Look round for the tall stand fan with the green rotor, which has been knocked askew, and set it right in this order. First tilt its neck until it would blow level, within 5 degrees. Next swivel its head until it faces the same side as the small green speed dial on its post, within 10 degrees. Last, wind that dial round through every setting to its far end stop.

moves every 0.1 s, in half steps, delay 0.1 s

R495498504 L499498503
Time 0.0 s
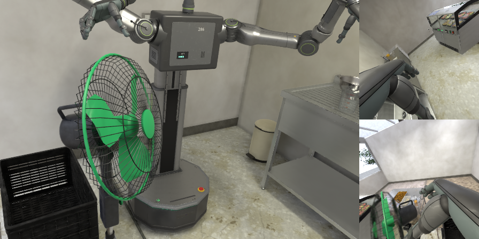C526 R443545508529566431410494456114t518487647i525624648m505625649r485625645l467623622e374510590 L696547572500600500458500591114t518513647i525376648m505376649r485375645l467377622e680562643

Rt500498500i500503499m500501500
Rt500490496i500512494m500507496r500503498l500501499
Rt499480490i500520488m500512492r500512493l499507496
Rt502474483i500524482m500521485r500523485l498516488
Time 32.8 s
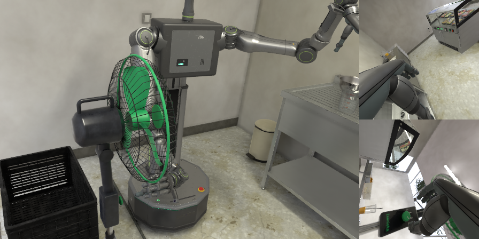C526 R483689471413499451539437433067t518513648i525598650m505598649r485598645l467601630e480667584 L697557572500600500458500591114t518513647i525376648m505376649r485375645l467377622e680572643

hold
hold
hold
hold
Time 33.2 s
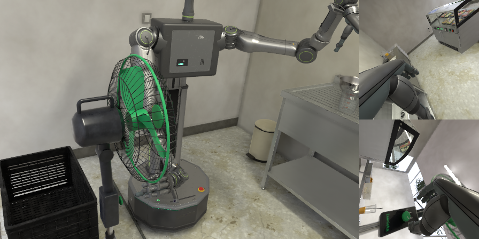C526 R483689471413499451539437433067t518513648i525598650m505598649r485598645l467601630e480667584 L697557572500600500458500591114t518513647i525376648m505376649r485375645l467377622e680572643

hold
hold
hold
hold
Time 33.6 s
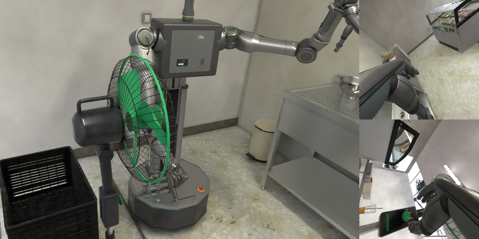C526 R483689471413499451539437433067t518513648i525598650m505598649r485598645l467601630e480667584 L697557572500600500458500591114t518513647i525376648m505376649r485375645l467377622e680572643

hold
hold
hold
hold
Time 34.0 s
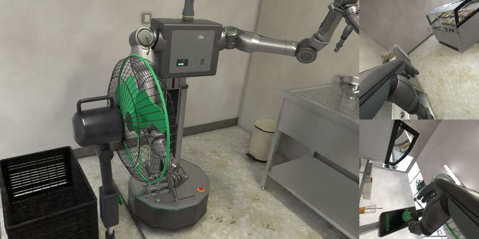C526 R483689471413499451539437433067t518513648i525598650m505598649r485598645l467601630e480667584 L697557572500600500458500591114t518513647i525376648m505376649r485375645l467377622e680572643

hold
hold
hold
hold
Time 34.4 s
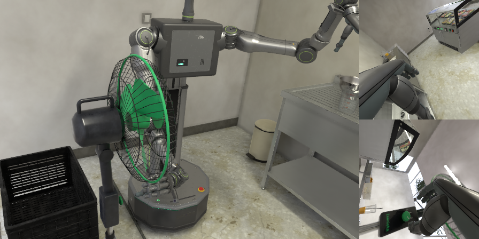C526 R483689471413499451539437433067t518513648i525598650m505598649r485598645l467601630e480667584 L697557572500600500458500591114t518513647i525376648m505376649r485375645l467377622e680572643

hold
hold
hold
hold
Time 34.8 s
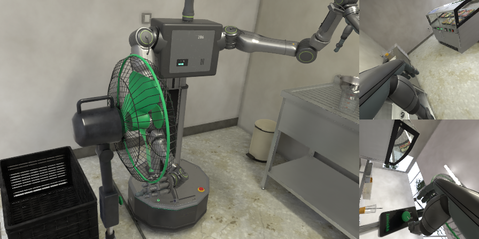C526 R483689471413499451539437433067t518513648i525598650m505598649r485598645l467601630e480667584 L697557572500600500458500591114t518513647i525376648m505376649r485375645l467377622e680572643

hold
hold
hold
hold
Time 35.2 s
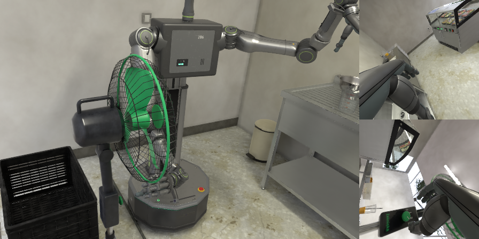C526 R483689471413499451539437433067t518513648i525598650m505598649r485598645l467601630e480667584 L697557572500600500458500591114t518513647i525376648m505376649r485375645l467377622e680572643

hold
hold
hold
hold
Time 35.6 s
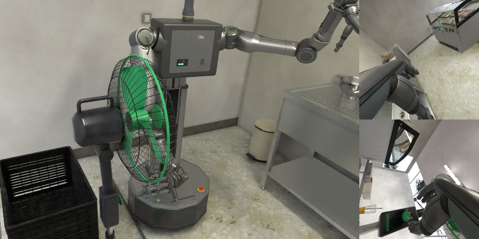C526 R483689471413499451539437433067t518513648i525598650m505598649r485598645l467601630e480667584 L697557572500600500458500591114t518513647i525376648m505376649r485375645l467377622e680572643

hold
hold
hold
hold
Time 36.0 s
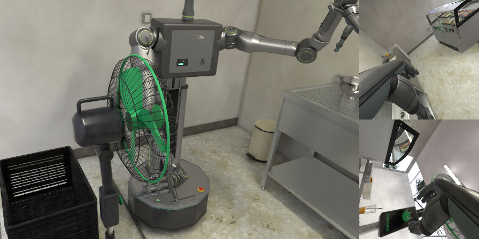C526 R483689471413499451539437433067t518513648i525598650m505598649r485598645l467601630e480667584 L697557572500600500458500591114t518513647i525376648m505376649r485375645l467377622e680572643

hold
hold
hold
hold
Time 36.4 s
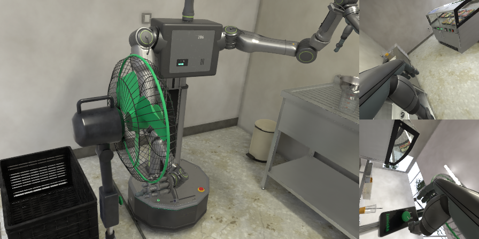C526 R483689471413499451539437433067t518513648i525598650m505598649r485598645l467601630e480667584 L697557572500600500458500591114t518513647i525376648m505376649r485375645l467377622e680572643

done
